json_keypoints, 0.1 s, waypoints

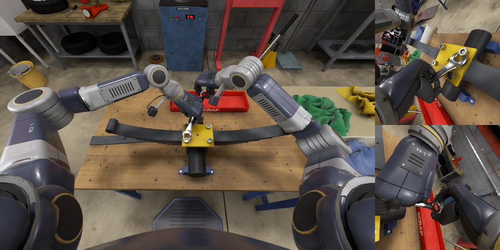R 550 -70 216, 27 -4 -96, 62 77 14, 21, tips 14 28 124, 24 64 125, 6 64 125, -10 43 56, -22 41 51. L 460 -24 164, 23 -12 -96, 43 90 -1, 0, tips 18 -43 105, 19 -53 107, 6 -45 63, -10 -43 56, -22 -42 51. Base. Head 0 56. Camera 106 0 643, 56 0 -83, 0 -100 0
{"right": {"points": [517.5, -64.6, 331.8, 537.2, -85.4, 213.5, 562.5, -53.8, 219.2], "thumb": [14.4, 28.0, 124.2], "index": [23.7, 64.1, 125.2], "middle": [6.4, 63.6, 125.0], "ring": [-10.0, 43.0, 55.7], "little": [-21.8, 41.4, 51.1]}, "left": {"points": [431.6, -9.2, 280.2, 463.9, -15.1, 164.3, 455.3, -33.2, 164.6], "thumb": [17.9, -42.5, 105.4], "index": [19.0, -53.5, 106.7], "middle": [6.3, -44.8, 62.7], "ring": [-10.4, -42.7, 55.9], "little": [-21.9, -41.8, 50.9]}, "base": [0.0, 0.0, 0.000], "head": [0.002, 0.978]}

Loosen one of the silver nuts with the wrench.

{"right": {"points": [520.8, -44.8, 331.5, 546.5, -57.1, 214.2, 560.1, -35.1, 217.7], "thumb": [15.0, 36.1, 122.2], "index": [22.6, 58.0, 123.5], "middle": [6.5, 61.2, 124.1], "ring": [-10.2, 43.2, 55.3], "little": [-21.4, 41.4, 51.2]}, "left": {"points": [428.6, -0.5, 279.5, 461.2, -2.2, 163.6, 454.9, -21.2, 163.9], "thumb": [18.7, -47.0, 102.9], "index": [19.4, -49.5, 104.7], "middle": [6.3, -44.6, 63.4], "ring": [-10.7, -43.0, 55.8], "little": [-21.4, -41.5, 51.3]}, "base": [0.4, -0.4, 0.000], "head": [-0.004, 0.974]}
